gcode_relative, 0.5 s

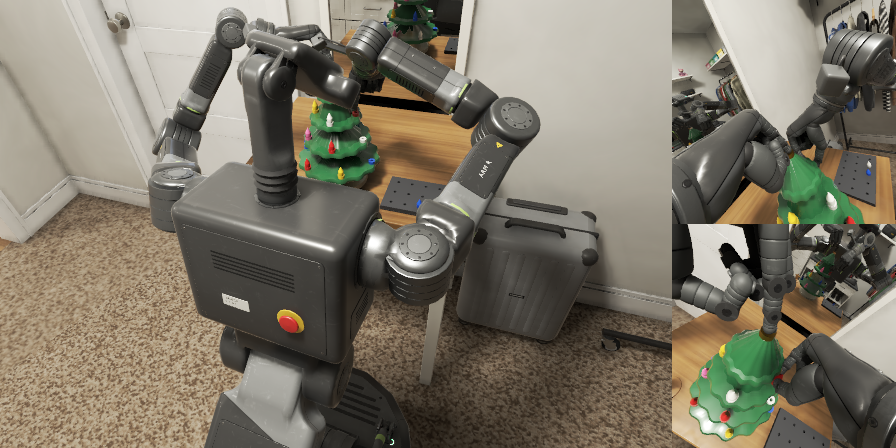R 513 59 1031, -3 19 -98, 98 18 0, 1, tips 16 35 123, 17 56 125, 6 45 63, -10 43 56, -22 41 51. L 501 119 1119, 10 -59 -80, -67 56 -49, 0, tips 21 -44 80, 17 -52 126, 6 -44 74, -10 -40 66, -22 -39 60. Base. Camera -391 -315 1596, 64 32 -70, 39 -92 -7

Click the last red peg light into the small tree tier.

T1 G91 G1 X3.8 Y-21.6 Z11.4 A0.0 B0.0 C0.0 S0.0
T2 G91 G1 X-0.2 Y-0.6 Z-0.2 A-0.2 B0.2 C0.1 S0.0
T2 M100 (index) 0.4 3.9 -1.4
